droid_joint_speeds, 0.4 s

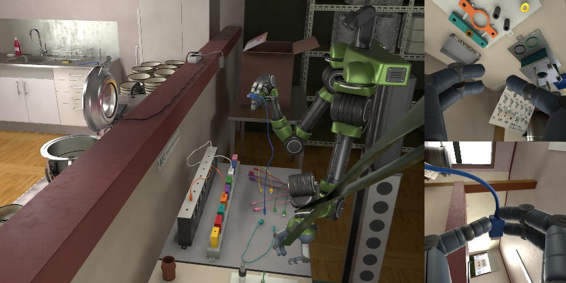R joints -1 20 139 68 -107 -27, 448 18 621, 15 95 27, -15 -25 96, 9, tips 0 -12 126, 12 12 130, -12 15 131. L joints 62 10 123 -25 -99 -113, 293 656 293, 36 20 -91, -65 75 -9, 25, tips 0 22 129, 12 -20 131, -12 -20 131. Torso joints 717. Base. Camera 360 1651 1097, 15 -91 -39, -99 -17 1

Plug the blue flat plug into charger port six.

[0.01, -0.17, -0.02, -0.04, 0.08, -0.19, 1.00, 0.000, 0.000, 0.000, 0.000, 0.000, 0.000, 0.000, 0.000, 0.000, 0.00, 0.00, 0.00, 0.00, 0.00, 0.00, 0.80, 0.000, 0.000, 0.000, 0.000, 0.000, 0.000, 0.000, 0.000, 0.000, 0.000, 0.000, 0.000, 0.000]
